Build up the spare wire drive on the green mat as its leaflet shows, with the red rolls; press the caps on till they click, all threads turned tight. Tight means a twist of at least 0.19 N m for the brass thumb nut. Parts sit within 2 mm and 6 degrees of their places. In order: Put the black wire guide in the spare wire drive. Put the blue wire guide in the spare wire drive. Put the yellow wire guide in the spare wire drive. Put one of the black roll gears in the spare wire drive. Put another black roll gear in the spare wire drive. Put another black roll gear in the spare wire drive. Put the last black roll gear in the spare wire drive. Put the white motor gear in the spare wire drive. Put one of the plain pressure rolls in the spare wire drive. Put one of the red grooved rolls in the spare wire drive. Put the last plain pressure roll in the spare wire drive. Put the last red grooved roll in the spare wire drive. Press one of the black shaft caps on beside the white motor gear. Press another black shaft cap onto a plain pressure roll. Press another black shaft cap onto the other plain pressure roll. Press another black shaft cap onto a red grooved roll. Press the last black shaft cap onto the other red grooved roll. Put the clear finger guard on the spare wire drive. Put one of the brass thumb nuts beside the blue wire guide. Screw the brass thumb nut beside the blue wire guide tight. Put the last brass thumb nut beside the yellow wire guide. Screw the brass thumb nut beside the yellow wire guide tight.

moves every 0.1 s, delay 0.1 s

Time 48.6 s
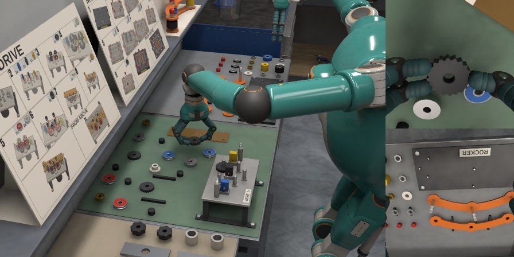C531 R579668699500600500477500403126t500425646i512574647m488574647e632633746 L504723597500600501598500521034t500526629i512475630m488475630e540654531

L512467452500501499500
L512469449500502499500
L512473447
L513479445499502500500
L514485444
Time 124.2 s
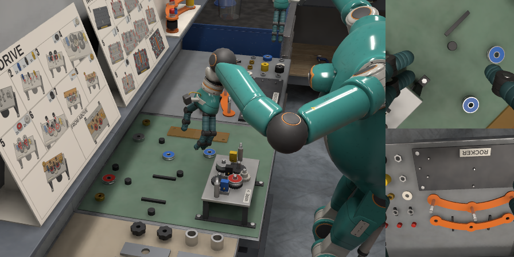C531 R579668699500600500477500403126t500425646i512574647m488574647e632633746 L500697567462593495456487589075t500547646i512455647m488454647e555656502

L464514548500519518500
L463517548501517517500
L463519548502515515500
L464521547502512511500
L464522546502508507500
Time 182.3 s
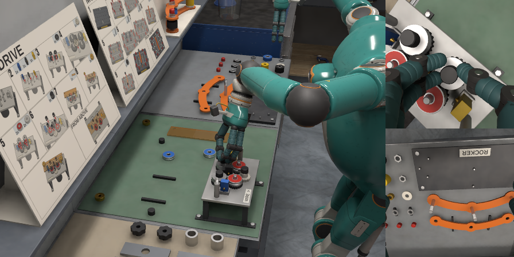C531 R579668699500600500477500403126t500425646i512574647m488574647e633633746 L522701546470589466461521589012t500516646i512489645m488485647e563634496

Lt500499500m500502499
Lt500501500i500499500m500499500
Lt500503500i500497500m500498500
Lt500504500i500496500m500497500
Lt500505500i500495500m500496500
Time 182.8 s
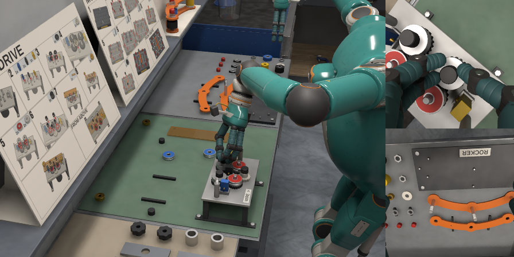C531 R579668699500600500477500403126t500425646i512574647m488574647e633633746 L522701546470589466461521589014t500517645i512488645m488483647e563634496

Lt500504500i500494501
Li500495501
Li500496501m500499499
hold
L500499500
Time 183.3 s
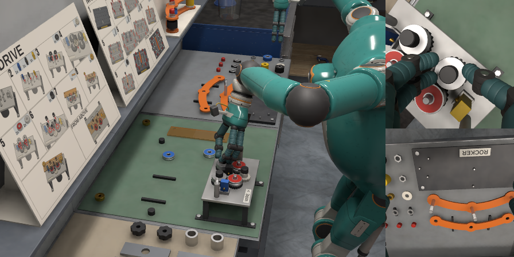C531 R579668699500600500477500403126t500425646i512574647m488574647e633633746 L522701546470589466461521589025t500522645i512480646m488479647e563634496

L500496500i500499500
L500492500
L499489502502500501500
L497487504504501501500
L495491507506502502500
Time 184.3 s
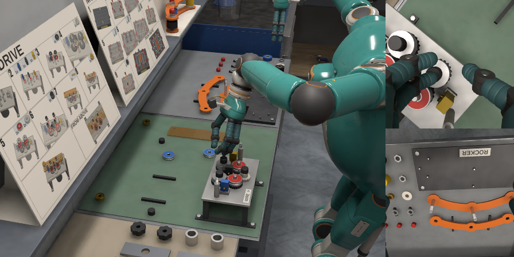C531 R579668699500600500477500403126t500425646i512574647m488574647e633633746 L519697550466591476462510592026t500522645i512479647m488479646e566633494

hold
L500501500
L500503499
L501505499
L501505499
L500505500
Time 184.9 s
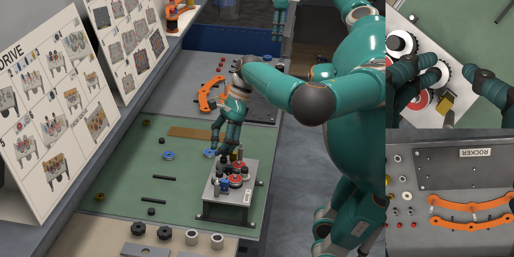C531 R579668699500600500477500403126t500425646i512574647m488574647e633633746 L519698550466591476462510592026t500522645i512479647m488479646e566633494

L500507500m500500501
L500508500
L500509500m500500502
L499500500500500500500
L500500500
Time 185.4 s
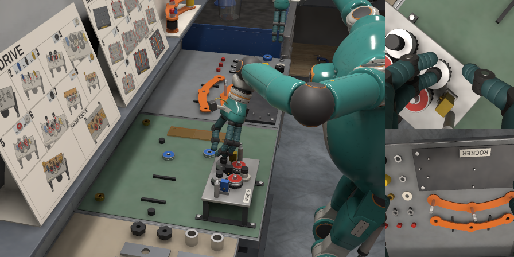C531 R579668699500600500477500403126t500425646i512574647m488574647e633633746 L520699550465591475462510592026t500522645i512479647m488479645e565634494

hold
hold
hold
Lm500499501
Lt500502500i500498500m500497501
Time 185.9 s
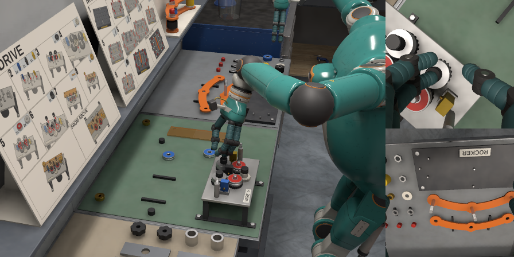C531 R579668699500600500477500403126t500425646i512574647m488574647e633633746 L520698550466591475462510592026t500522645i512479647m488479647e565634494

L498499502501500500500
L496496506m500496500
L490499516
L483505526500500499500m500500499
L476512536
L470517545500500499500
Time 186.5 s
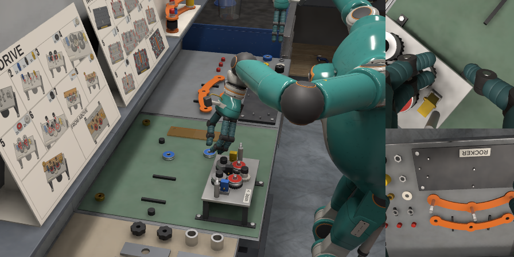C531 R579668699500600500477500403126t500425646i512574647m488574647e633633746 L515698556466591476462510592030t500524645i512477647m488476647e559635500

L467520549500500499500
L467521551500499499500
L468522551
L467522551500500500500e481515557
L466522551500500499500
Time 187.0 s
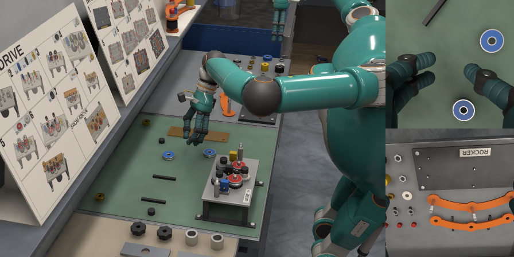C531 R579668699500600500477500403126t500425646i512574647m488574647e632633746 L498709583469592475461512591030t500524645i512477647m488477647e542645527

L466521549
L468521544500500500500
L470517537500500500500
L476511524
L482506512501500501500
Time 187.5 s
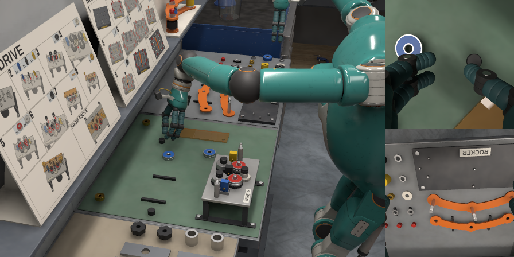C531 R579668699500600500477500403126t500425646i512574647m488574647e633633746 L480720608471592474460513591030t500524645i512477647m488477647e538654561

L489502504
hold
hold
hold
L500503499
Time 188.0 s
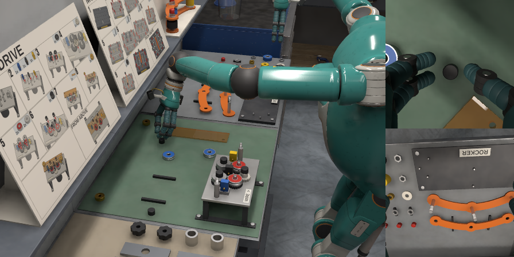C531 R579668699500600500477500403126t500425646i512574647m488574647e633632746 L475722611470592474460512591030t500524645i512477647m488477647e539656568

L500506499
L500510500
L500512500
L500511500
L500507500
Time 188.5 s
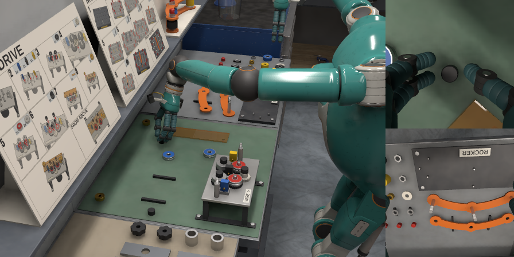C531 R579668699500600500477500403126t500425646i512574647m488574647e633633746 L475725611470592474460512591030t500524645i512477647m488477647e539658568

L500503500
hold
hold
Lt500492500i500508500m500508500
Lt500489500i500512500m500512500
Lt500494500i500505500m500506500
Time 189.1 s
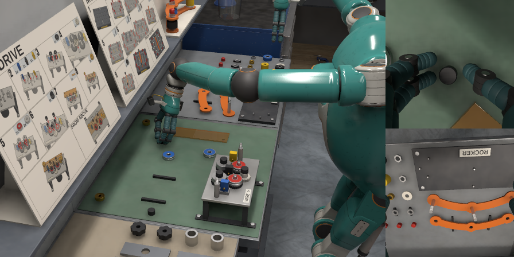C531 R579668699500600500477500403126t500425646i512574647m488574647e633632746 L475727611470592475460512591024t500521646i512481647m488480647e539659569

Lt500496499i500503499m500503499
Lt500493497i500504498m500506498
Lt500489496i500507497m500508497
L500497500t500491496
L500490500t500492497i500505499m500509497
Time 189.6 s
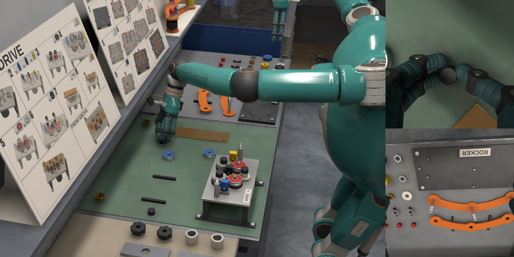C531 R579668699500600500477500403126t500425646i512574647m488574647e633633746 L475727611470592475460512591010t500514644i512490644m488484646e539659569

L506484498t500496499i500500501m500508498
L518483495500499500500t500499500i500497501m500507498
L527482487500498500500
L530477476500498500500
L531472465500497500500t500496498i500500501
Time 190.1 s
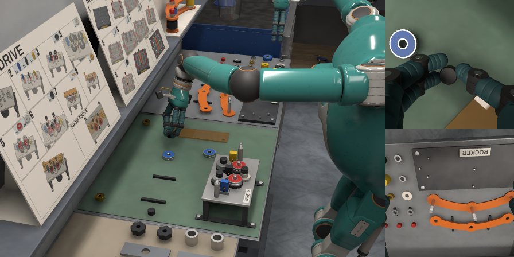C531 R579668699500600500477500403126t500425646i512574647m488574647e633632746 L484718607470592474459512590011t500515645i512490645m488484647e538654559

L530469458500496499500t500494498i500502500m500507498
L528467454499495499500t500493497m500508497
L526467451499495499500i500503499m500509497
L526470450500495499500t500492497i500503498m500510496
L527472448500494499500
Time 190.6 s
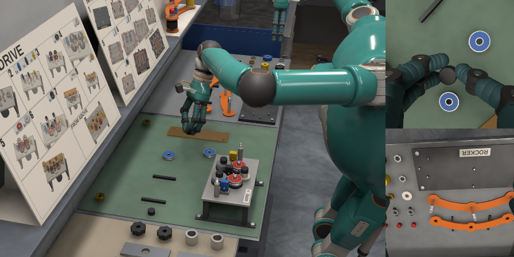C531 R579668699500600500477500403126t500425646i512574647m488574647e633632746 L500701583472592472452512587009t500514644i512491645m488484647e541642531

L528476446499494499500i500502499m500511496
L528481445499495499500
L529487445500495499500
L530492444500494499500
L529497444499495500500
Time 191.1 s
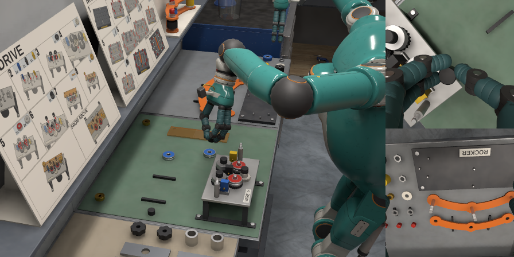C531 R579668699500600500477500403126t500425646i512574647m488574647e633632746 L515691553475592470444512582008t500513644i512494643m488484647e556634504

L528501446499496500500
L524506453500497499500t500496499i500498501m500509497
L519511464500497499500t500499500i500496502m500507498
L512514478i500496502
L505516490
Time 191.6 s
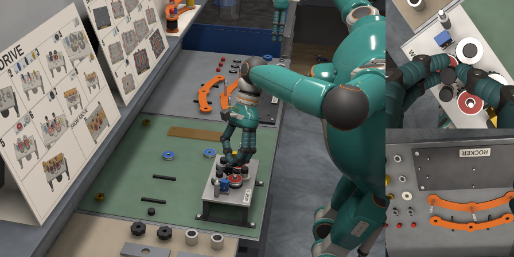C531 R579668699500600500477500403126t500425646i512574647m488574647e633632746 L528694528478592468438512578010t500515645i512492645m488484647e580630485

L500512497t500497499
L499505500
hold
hold
hold
L499501501500499498500
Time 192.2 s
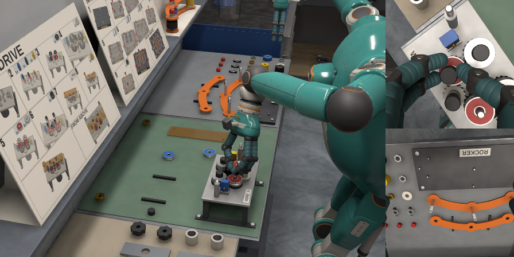C531 R579668699500600500477500403126t500425646i512574647m488574647e633632746 L529698527478592468438512578011t500515645i512490645m488484647e582630484

L498503501500500497500
L498504501500500498500
L500504500
L501504500
L500505500
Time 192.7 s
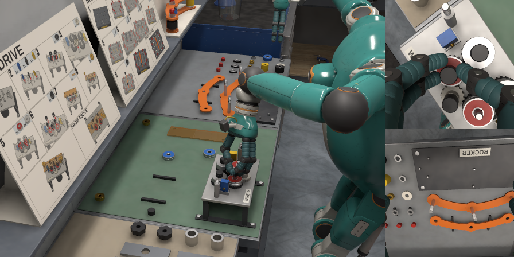C531 R579668699500600500477500403126t500425646i512574647m488574647e633633746 L528699527481593468438514577011t500515645i512490645m488484647e580631484

L500505500
L500504500
hold
hold
hold
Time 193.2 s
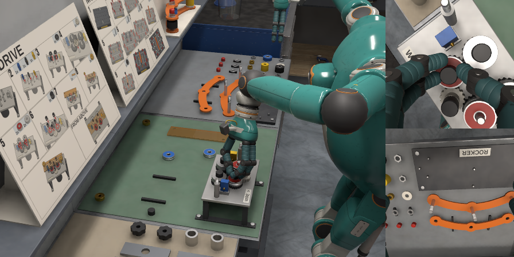C531 R579668699500600500477500403126t500425646i512574647m488574647e633633746 L529701527481593468438514577011t500515645i512490645m488484647e580632484

Lt500498499m500503499
Lt500501500m500501500
Lt500502500i500498500m500498500
Lt500503500i500497500m500497500
Lt500504500i500495500m500496500
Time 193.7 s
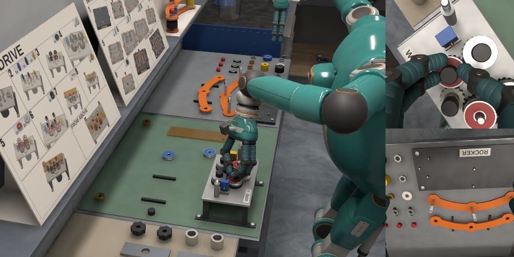C531 R579668699500600500477500403126t500425646i512574647m488574647e633633746 L529701527481593468438514577013t500517645i512490645m488483647e580632484

Lt500504500i500492501m500496500
Lt500503500i500493501
Lt500502500i500494501
hold
hold
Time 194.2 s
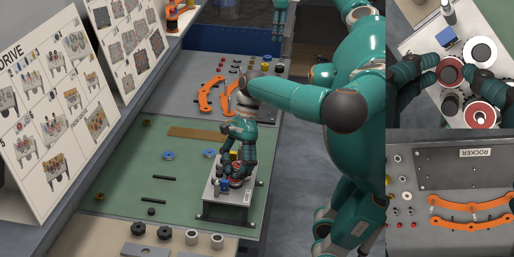C531 R579668699500600500477500403126t500425646i512574647m488574647e633633746 L529701527481593468438514577024t500521645i512481646m488479647e580632484

L500498500
L500494500
L499490501501500501500
L498487502503501502500
L496488504505502503500
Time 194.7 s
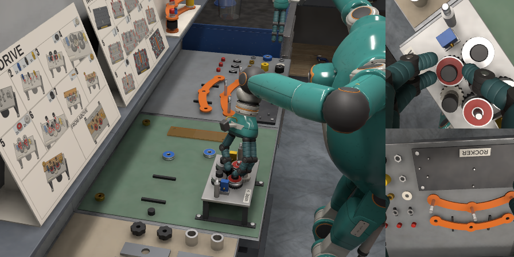C531 R579668699500600500477500403126t500425646i512574647m488574647e633633746 L528698528480593469438513578026t500522645i512480646m488479647e581631484

L492493507506502505500
L491499507505501504500
L494503504503500502500
L497504502
hold
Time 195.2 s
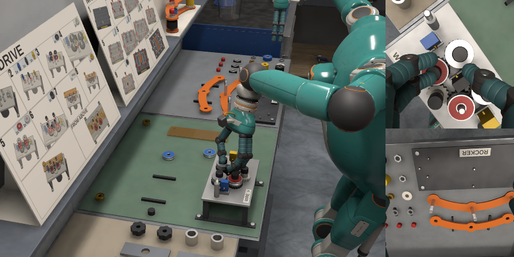C531 R579668699500600500477500403126t500425646i512574647m488574647e633633746 L525696531474594477439503580026t500522645i512479646m488479647e583630483

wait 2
L500501500
L500503500
L501505500
L501505500
L500506500
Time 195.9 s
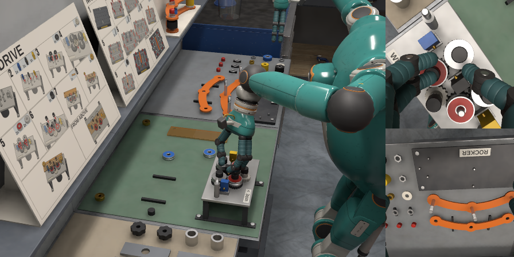C531 R579668699500600500477500403126t500425646i512574647m488574647e633632746 L525698531474594477439503579026t500522645i512479646m488479647e583630483

L500508500
L500509500m500500501
L500510500
L499500500
L499500500m500499502
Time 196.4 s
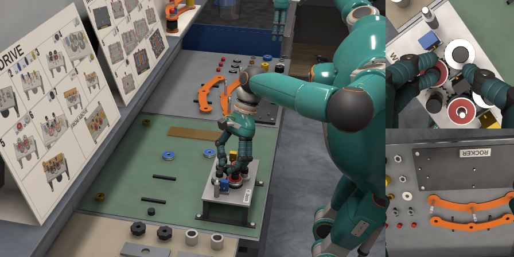C531 R579668699500600500477500403126t500425646i512574647m488574647e633632746 L525698530474594476439503579025t500522645i512479646m488480645e582631483

Lm500499502
hold
hold
hold
L498497499501499500500t500501500i500499500m500498500
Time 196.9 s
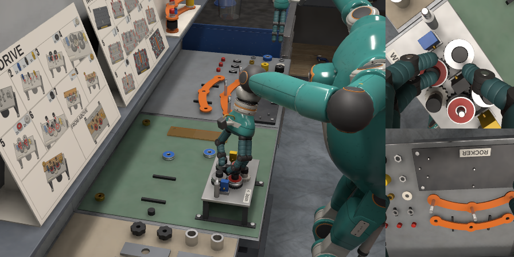C531 R579668699500600500477500403126t500425646i512574647m488574647e633633746 L525698531474594477439503580025t500522645i512479646m488479647e582631483

L494492499501497500500
L482491496502493499500
L469494494503488497500m500500499
L457501492505481495500
L449508490507475494500
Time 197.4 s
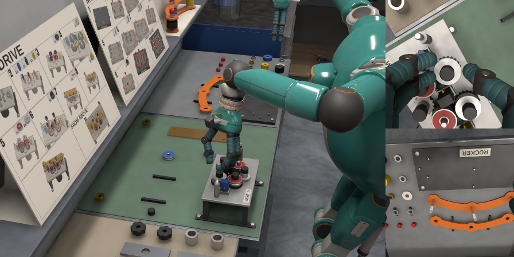C531 R579668699500600500477500403126t500425646i512574647m488574647e633632746 L515695528481595477429502570027t500523645i512479647m488478647e578632485

L448519489508470493500
L452529489509467494500
L456537490510466496500
L460540491510468498500
L464538493508473499500
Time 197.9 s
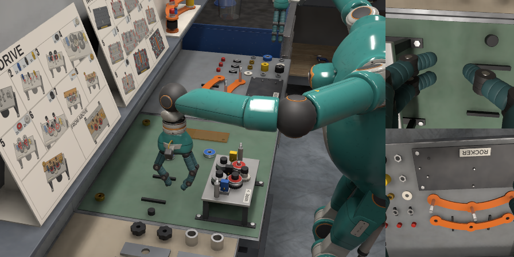C531 R579668699500600500477500403126t500425646i512574647m488574647e633632746 L489709523503599490402505518027t500523645i512479647m488478646e558643499

L466534495507478500500
L472524498505485501500
L480513501502491501500
L487505502501496501500
hold
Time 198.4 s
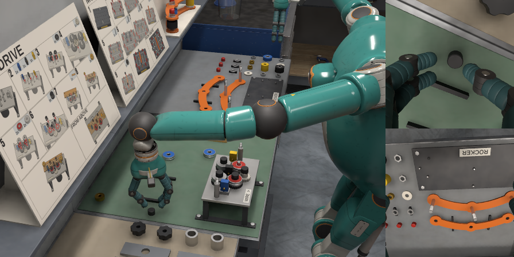C531 R579668699500600500477500403126t500425646i512574647m488574647e633632746 L474722522505600501401505488027t500523645i512479647m488478646e546655517

hold
hold
L500501499
L499503499
L499506499
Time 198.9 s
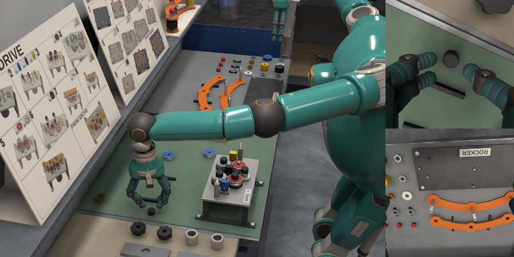C531 R579668699500600500477500403126t500425646i512574647m488574647e633632746 L473722522505600501401505488027t500523645i512479647m488478646e545656519

L499510499
L499512499
L499511499
L499507500
L500504501
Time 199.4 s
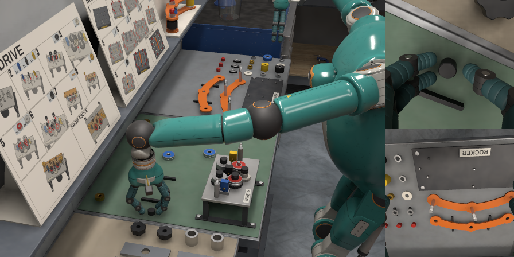C531 R579668699500600500477500403126t500425646i512574647m488574647e633633746 L473728521505600501401505488027t500523645i512479647m488478646e544659521

hold
hold
Lt500492500i500508500m500508500
Lt500489500i500511500m500511500
Lt500494500i500504500m500505500
Lt500494498i500504499m500504499
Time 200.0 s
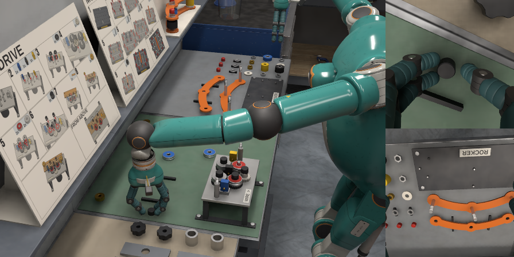C531 R579668699500600500477500403126t500425646i512574647m488574647e633633746 L472728521504600501401504488018t500518646i512484647m488484646e544659521

Lt500488495i500509497m500508497
Lt500481491i500514494m500513494
L501498500i500514494m500514494
L501492500
L503486499m500513495
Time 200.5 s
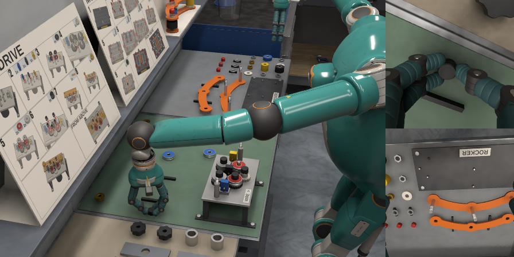C531 R579668699500600500477500403126t500425646i512574647m488574647e633633746 L473728521505600501401505488009t500513644i512488646m488487645e544659521

L509485497
L518483498500499500500
L527479503
L534474508e525476463
L538468513500499500500
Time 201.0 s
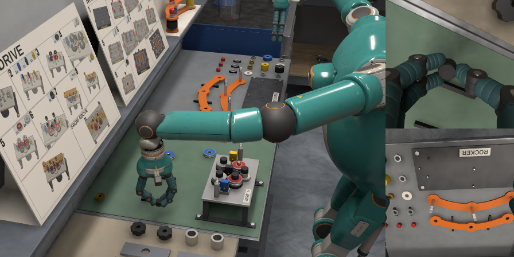C531 R579668699500600500477500403126t500425646i512574647m488574647e633632746 L480719521504600501401504487009t500513644i512488646m488487646e551652508

L541463516
L543465518500499499500
L545469519500498499500
L547474520
L549482522501499499500
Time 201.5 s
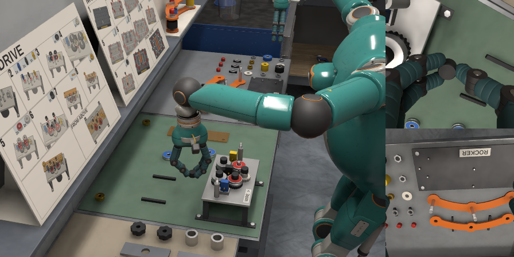C531 R579668699500600500477500403126t500425646i512574647m488574647e633632746 L503701530504600500401504485009t500513644i512488646m488487646e566639492

L550491522500499499500
L546497520500499499500
L538501517
L526504512501499499500
L515506507
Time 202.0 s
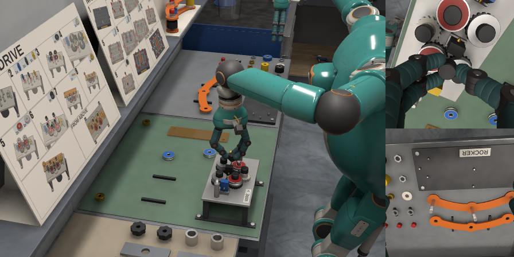C531 R579668699500600500477500403126t500425646i512574647m488574647e633632746 L529696541504600500402504483009t500513644i512488646m488487646e577633486

L507506504
hold
L500501500
hold
hold
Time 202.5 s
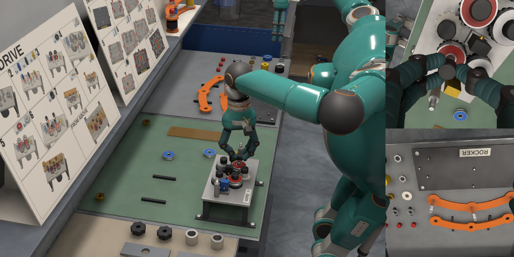C531 R579668699500600500477500403126t500425646i512574647m488574647e633632746 L533698543505600501402505482009t500513644i512488646m488487646e578633485

L499501499
L498503498
L498504498
L499504499
L500504500
L500505500
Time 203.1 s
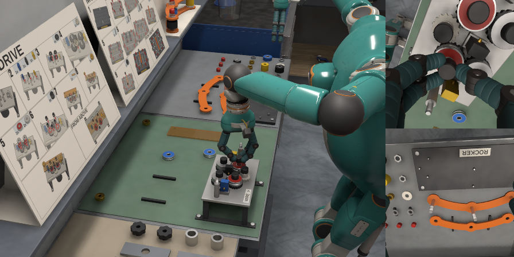C531 R579668699500600500477500403126t500425646i512574647m488574647e633632746 L532700542505600501402505482009t500513644i512488646m488487646e578633485

L500505500
L500504500
L499504500
hold
hold
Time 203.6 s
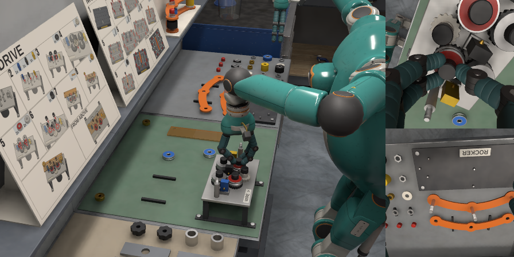C531 R579668699500600500477500403126t500425646i512574647m488574647e633632746 L532702542505600501402505482009t500513644i512488646m488487646e578634485

hold
L500501500
L500503500
L500505499
L500507499
L500508499t500485494i500514494
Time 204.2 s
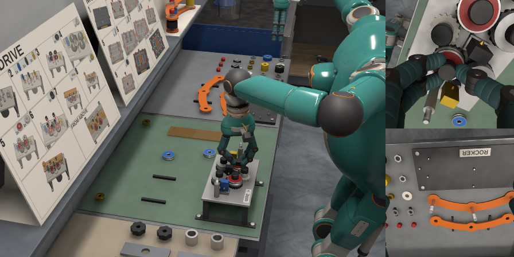C531 R579668699500600500477500403126t500425646i512574647m488574647e633632746 L532703542504600501402505482009t500513644i512488646m488487645e578634485

L500510499
L499501499500500500500
Lt500484493i500513495
hold
hold
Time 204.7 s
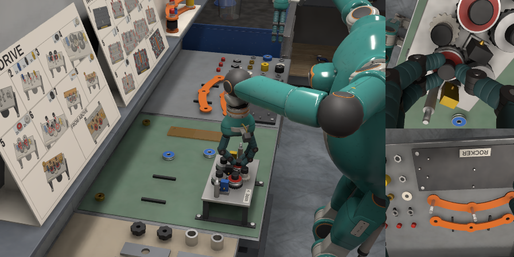C531 R579668699500600500477500403126t500425646i512574647m488574647e633633746 L532703543504600502402505482009t500513644i512487646m488486646e578634485

hold
hold
L499500500
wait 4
L500500500
hold
hold
hold
Lt500490496i500508497m500508497
L500501500t500498500i500501500m500501500
L500502499t500501500i500499500m500499500
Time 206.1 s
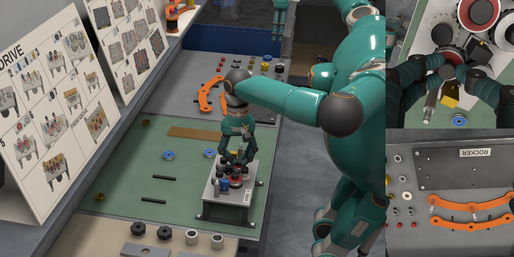C531 R579668699500600500477500403126t500425646i512574647m488574647e633632746 L532703543504600502402504482009t500513644i512487646m488486646e578634485

Lt500502500i500498500m500498500
L500502499499500499500t500502500i500498500m500498500
Lt500502500
hold
Lt500502500
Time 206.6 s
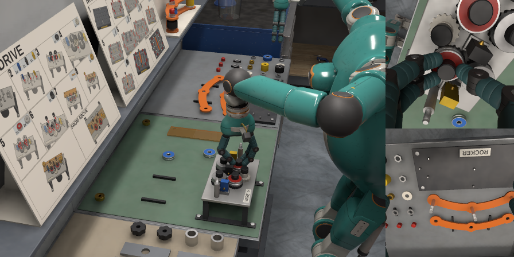C531 R579668699500600500477500403126t500425646i512574647m488574647e633632746 L532703542505600501402505482014t500515644i512484646m488483646e578634485

L500499500
L500492500
L500486501
L499485504m500500499
L499489505t500501500i500499500m500499500
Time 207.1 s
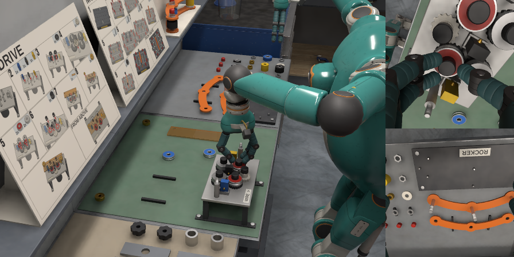C531 R579668699500600500477500403126t500425646i512574647m488574647e633632746 L532700542505600501402505482016t500517644i512484646m488483646e578634485

L499495503t500502501i500498500
hold
L500500500
Lt500501500
Lt500502501i500498501m500498501
Lt500513504i500487504m500487504
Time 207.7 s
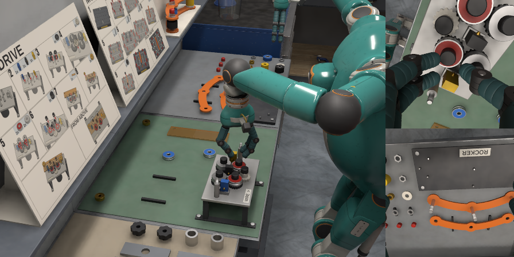C531 R579668699500600500477500403126t500425646i512574647m488574647e633632746 L532697544505600501402505482020t500519645i512482646m488482646e577633486

Lt500531506i500468505m500472505
Lt500546501i500458501m500455501
Lt500540497i500460497m500456497
Lt500527494i500472495m500470495
Lt500513496i500484496
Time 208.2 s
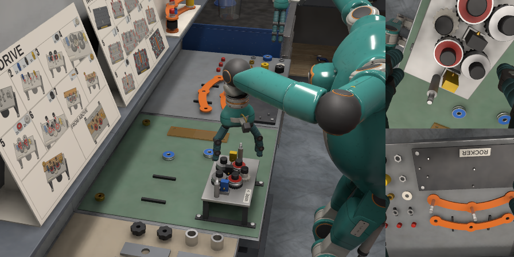C531 R579668699500600500477500403126t500425646i512574647m488574647e633632746 L532697544505600501402505482113t500566648i512437650m488435649e577633486

Lt500507498
hold
Lt500501500
L500498501t500492500i500507500m500506500
L499493504500499500500t500488500i500512500m500512500
